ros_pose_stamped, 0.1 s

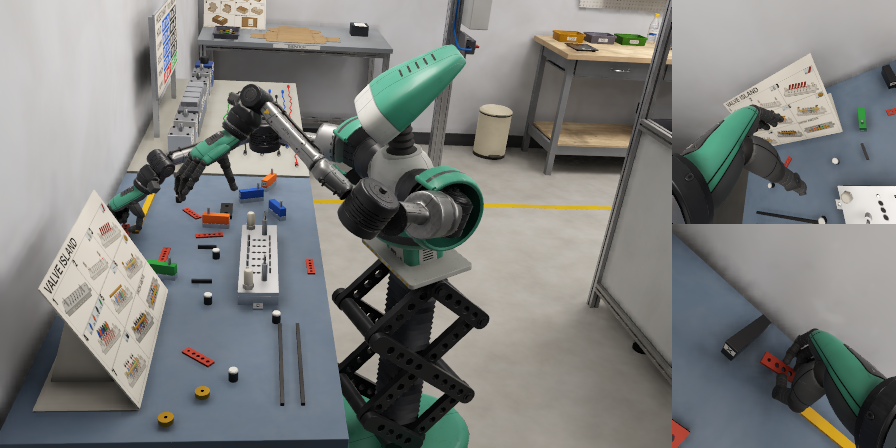R 692 -350 18, 0 1 -100, 98 -20 0, 7, tips 18 31 107, 18 61 108, 6 43 67, -10 40 60, -21 39 54. L 569 54 302, 0 0 -100, -100 0 0, 96, tips 15 12 123, 21 -106 124, 4 -106 125, -13 -107 122, -28 -104 102. Base. Camera 925 1389 897, -40 -80 -44, -91 42 7
right_pose: {position: {x: 0.6924, y: -0.3505, z: 0.0176}, orientation: {x: -0.775, y: -0.632, z: -0.004, w: 0.003}}
right_gripper: {position: 0.0067}
right_thumb: {thumb_x: 0.0181, thumb_y: 0.0306, thumb_z: 0.1068}
right_index: {index_x: 0.0181, index_y: 0.0611, index_z: 0.1083}
right_middle: {middle_x: 0.0063, middle_y: 0.0435, middle_z: 0.0673}
right_ring: {ring_x: -0.0096, ring_y: 0.0401, ring_z: 0.0598}
right_little: {little_x: -0.0213, little_y: 0.0395, little_z: 0.0542}
left_pose: {position: {x: 0.5688, y: 0.0542, z: 0.3022}, orientation: {x: 0.707, y: -0.707, z: 0.000, w: 0.000}}
left_gripper: {position: 0.0960}
left_thumb: {thumb_x: 0.0151, thumb_y: 0.0120, thumb_z: 0.1231}
left_index: {index_x: 0.0211, index_y: -0.1057, index_z: 0.1242}
left_middle: {middle_x: 0.0040, middle_y: -0.1062, middle_z: 0.1253}
left_ring: {ring_x: -0.0125, ring_y: -0.1069, ring_z: 0.1215}
left_little: {little_x: -0.0281, little_y: -0.1044, little_z: 0.1022}
base: {forward: 0.0000, left: 0.0000, turn_left: 0.000}

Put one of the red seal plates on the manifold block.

right_pose: {position: {x: 0.6927, y: -0.3505, z: 0.0251}, orientation: {x: -0.775, y: -0.632, z: -0.004, w: 0.004}}
right_gripper: {position: 0.0000}
right_thumb: {thumb_x: 0.0180, thumb_y: 0.0366, thumb_z: 0.1038}
right_index: {index_x: 0.0193, index_y: 0.0531, index_z: 0.1043}
right_middle: {middle_x: 0.0063, middle_y: 0.0435, middle_z: 0.0643}
right_ring: {ring_x: -0.0097, ring_y: 0.0411, ring_z: 0.0568}
right_little: {little_x: -0.0213, little_y: 0.0405, little_z: 0.0522}
left_pose: {position: {x: 0.5689, y: 0.0543, z: 0.3021}, orientation: {x: 0.707, y: -0.707, z: 0.001, w: 0.000}}
